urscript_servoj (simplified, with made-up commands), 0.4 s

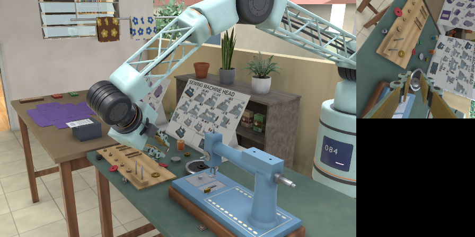R joints 6 65 60 -26 97 -112, 823 -227 166, -66 -37 -66, -62 -23 75, 26. Torso joints 164. Base. Camera 1348 634 610, -54 -78 -32, -82 57 -1
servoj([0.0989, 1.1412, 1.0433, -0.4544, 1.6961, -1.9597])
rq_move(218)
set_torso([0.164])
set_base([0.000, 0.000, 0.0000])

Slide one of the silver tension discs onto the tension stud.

servoj([0.0008, 1.1896, 0.9047, -0.3836, 1.8321, -2.4192])
rq_move(225)
set_base([0.000, 0.000, 0.0001])
